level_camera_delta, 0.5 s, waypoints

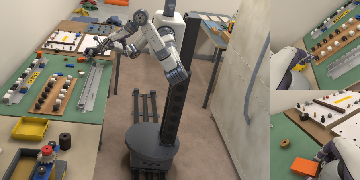R -279 803 1849, -53 77 -36, -57 0 82, 16, tips 15 22 125, 16 63 126, 6 43 73, -10 41 65, -21 39 59. L -40 502 1268, 0 100 0, 100 0 -1, 96, tips 15 12 123, 21 -106 124, 4 -106 125, -13 -107 122, -28 -104 102. Base. Camera 813, 6 48 88, 99 -12 0

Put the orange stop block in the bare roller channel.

R505462496508484495484t501517496i502486495m500500494r500500495l501501496
